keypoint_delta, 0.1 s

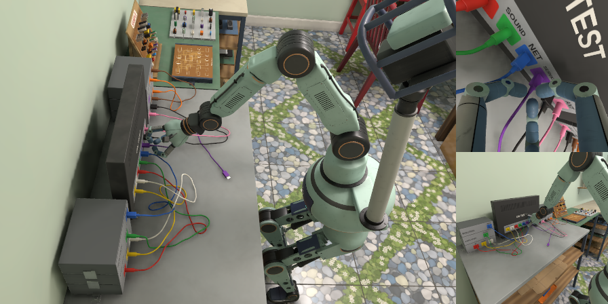R -169 1045 990, -78 63 3, -27 -37 89, 15, tips 0 -16 133, 13 7 132, -13 8 132. Base. Camera 1123, 7 73 68, 100 -9 0

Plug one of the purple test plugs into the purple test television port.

R504498500503503491498497507t500494500i503502501m496502501 B500500500
